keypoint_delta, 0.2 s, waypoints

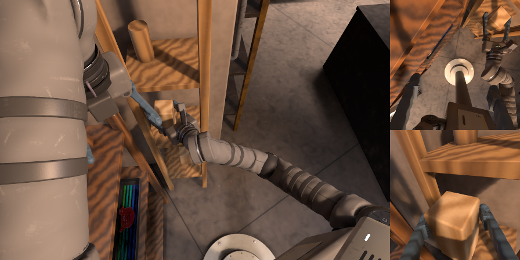R -136 674 465, -54 38 75, 81 0 58, 90. L -149 369 205, 0 100 0, 83 0 55, 124. Camera 1838, -3 86 50, 100 4 0

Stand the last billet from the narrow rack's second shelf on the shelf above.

R506422473508498508494498497 L500500500
